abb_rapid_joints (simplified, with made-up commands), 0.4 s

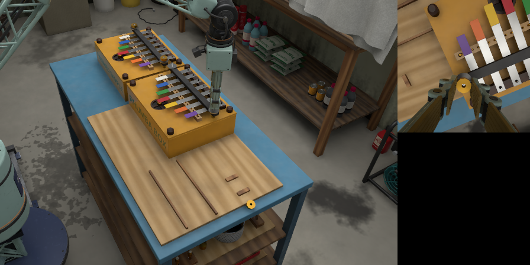R joints 20 38 79 0 63 -169, 851 -302 201, 0 0 -100, 52 85 0, 29. Torso joints 17. Base. Camera 206 -1215 1072, 39 62 -68, 86 -51 3
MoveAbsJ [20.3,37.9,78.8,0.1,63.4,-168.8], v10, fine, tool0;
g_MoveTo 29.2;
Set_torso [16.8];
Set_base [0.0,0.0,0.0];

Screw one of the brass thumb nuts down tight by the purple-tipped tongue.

MoveAbsJ [20.2,38.5,79.4,0.1,62.2,-168.7], v30, fine, tool0;
g_MoveTo 21.6;
Set_base [0.0,0.2,0.0];
